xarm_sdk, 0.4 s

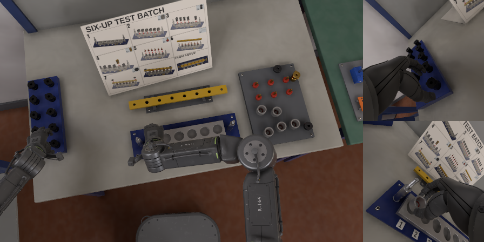R 499 61 57, 0 0 -100, 99 12 0, 27, tips 13 18 105, 20 58 105, 5 56 105, -8 36 47, -18 35 43. L 501 414 64, 0 0 -100, -97 -23 0, 51, tips 13 -7 104, 20 -71 105, 5 -72 105, -8 -33 56, -18 -33 50. Base. Camera 264 -34 1170, 25 -1 -97, -6 -100 0
right.set_servo_cartesian([498.8, 61.5, 56.6, 179.8, 0.3, 97.1])
right.set_gripper_position(280)
right.move_thumb(13.3, 18.1, 104.7)
right.move_index(20.2, 58.0, 105.4)
right.move_middle(4.8, 56.5, 104.9)
right.move_ring(-8.2, 35.6, 46.8)
right.move_little(-18.4, 35.1, 42.5)
left.set_servo_cartesian([501.1, 414.1, 63.5, 179.9, 0.3, -76.6])
left.set_gripper_position(543)
left.move_thumb(12.8, -7.3, 104.4)
left.move_index(19.6, -71.1, 105.5)
left.move_middle(5.4, -71.6, 105.2)
left.move_ring(-8.3, -33.5, 55.7)
left.move_little(-17.9, -32.9, 50.1)
base.move(0.0, 0.0, 0.0)

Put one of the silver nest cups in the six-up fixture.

right.set_servo_cartesian([497.9, 62.5, 52.9, 179.8, 0.1, 97.2])
right.set_gripper_position(128)
right.move_thumb(14.3, 30.9, 101.8)
right.move_index(19.1, 50.1, 103.2)
right.move_middle(4.9, 50.6, 102.9)
right.move_ring(-8.2, 35.7, 46.6)
right.move_little(-18.2, 35.1, 42.6)
left.set_servo_cartesian([501.1, 413.7, 63.7, 179.9, 0.3, -76.6])
left.set_gripper_position(542)
left.move_thumb(12.9, -7.1, 104.4)
left.move_index(19.5, -71.2, 105.5)
left.move_middle(5.3, -71.1, 105.3)
left.move_ring(-8.4, -34.3, 54.9)
left.move_little(-17.2, -32.3, 49.5)
base.move(0.1, 0.1, 0.0)
